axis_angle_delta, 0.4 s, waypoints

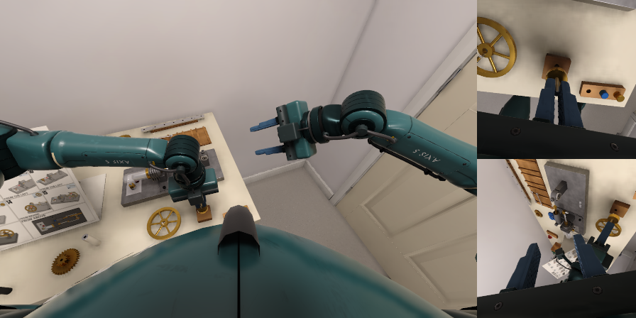R 421 -49 256, 33 73 -60, -70 -23 -67, 46. L 342 108 85, 0 0 -100, 26 -97 0, 7. Base. Head 0 50. Camera 106 0 561, 64 0 -77, 0 -100 0

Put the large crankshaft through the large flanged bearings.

right position: 1.4 6.5 3.3; rotation: 0.14 0.71 -0.69 28.5
left position: 2.3 0.1 4.4; rotation: -0.95 0.31 -0.03 15.4; gripper: 0.0
base: 0.0 0.0 0.0
head: 0.8 -0.3
